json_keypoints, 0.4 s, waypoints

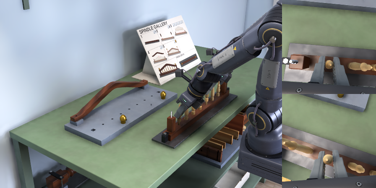R 370 39 103, 46 20 -86, 41 -91 0, 14. L 370 259 85, 50 0 -87, 0 -100 0, 14. Base. Camera -262 1312 725, 56 -72 -42, -79 -61 -1
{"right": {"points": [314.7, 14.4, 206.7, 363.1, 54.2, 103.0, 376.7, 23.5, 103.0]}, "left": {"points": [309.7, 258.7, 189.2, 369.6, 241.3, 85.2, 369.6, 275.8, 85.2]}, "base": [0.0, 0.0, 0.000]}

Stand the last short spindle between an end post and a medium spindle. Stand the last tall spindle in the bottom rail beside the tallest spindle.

{"right": {"points": [314.3, 14.8, 202.1, 365.3, 48.5, 98.4, 373.5, 30.0, 98.4]}, "left": {"points": [308.7, 258.2, 184.4, 368.5, 248.0, 80.4, 368.5, 268.4, 80.4]}, "base": [-0.2, -0.1, 0.000]}
